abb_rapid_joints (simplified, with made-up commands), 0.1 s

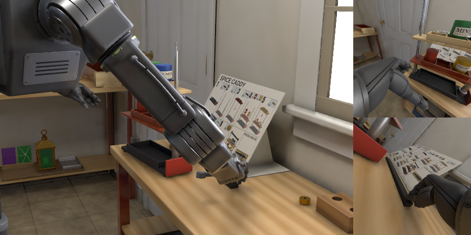R joints 34 27 -66 59 24 7 24, 592 -95 22, 41 30 -86, 70 51 51, 0, tips 12 45 100, 17 40 105, 4 45 107, -11 38 102, -23 40 92. L joints 80 103 -128 135 -23 -33 158, 369 333 210, 45 -55 -71, -77 -64 0, 81, tips 13 11 103, 18 -89 104, 3 -90 105, -10 -91 102, -23 -86 87. Torso joints 831. Base. Camera -316 -956 526, 61 75 -24, 78 -63 1
T_ROB_R: MoveAbsJ [34.1,26.6,-66.4,59.4,24.0,6.8,23.5], v10, fine, tool0;
T_ROB_R: g_MoveTo 0.0;
T_ROB_R: Set_thumb [11.5,45.3,99.6];
T_ROB_R: Set_index [16.9,39.7,104.5];
T_ROB_R: Set_middle [4.0,44.5,107.4];
T_ROB_R: Set_ring [-10.7,38.2,102.3];
T_ROB_R: Set_little [-23.0,40.1,91.9];
T_ROB_L: MoveAbsJ [80.2,102.8,-128.1,135.3,-22.8,-32.5,157.9], v10, fine, tool0;
T_ROB_L: g_MoveTo 80.6;
T_ROB_L: Set_thumb [13.1,10.9,103.1];
T_ROB_L: Set_index [17.6,-88.8,104.3];
T_ROB_L: Set_middle [3.1,-89.6,105.4];
T_ROB_L: Set_ring [-10.2,-90.5,102.3];
T_ROB_L: Set_little [-23.1,-85.8,86.9];
Set_torso [831.0];
Set_base [0.0,0.0,0.0];

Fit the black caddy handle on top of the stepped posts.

T_ROB_R: MoveAbsJ [33.2,29.5,-67.0,61.3,24.3,7.5,24.2], v150, fine, tool0;
T_ROB_R: Set_thumb [11.5,38.3,101.6];
T_ROB_R: Set_index [18.9,38.7,104.5];
T_ROB_R: Set_middle [3.0,37.5,104.4];
T_ROB_R: Set_little [-23.0,40.0,91.9];
T_ROB_L: MoveAbsJ [80.2,102.7,-127.9,135.3,-22.4,-32.6,157.7], v10, fine, tool0;
T_ROB_L: Set_index [17.5,-88.8,104.3];
T_ROB_L: Set_middle [3.1,-89.4,105.4];
T_ROB_L: Set_little [-23.8,-88.1,85.6];
Set_base [0.0,0.1,0.0];
